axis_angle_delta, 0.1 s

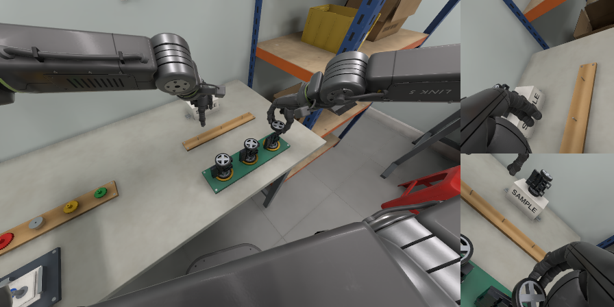R 431 -248 905, 0 1 -100, 95 30 0, 38, tips 13 12 104, 20 62 105, 6 62 105, -9 34 48, -18 35 43. L 502 -41 932, 1 -1 -100, -94 35 -1, 64, tips 13 -1 105, 20 -77 106, 6 -78 106, -8 -34 55, -18 -33 50. Base. Camera 125 -20 1224, 59 -15 -80, -25 -97 0

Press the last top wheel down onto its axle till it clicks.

right position: 0.0 0.0 0.4; gripper: 2.3; thumb: 0.0 0.8 -0.1; index: -0.1 -0.3 -0.1; middle: 0.0 -0.4 -0.1; ring: 0.0 0.1 -0.1; little: 0.0 0.0 0.0
left gripper: 6.5; thumb: 0.0 0.0 0.0; index: 0.0 0.0 0.0; middle: 0.0 0.0 0.0; ring: 0.0 0.0 0.0; little: 0.0 0.0 0.0
base: 0.0 0.0 0.0
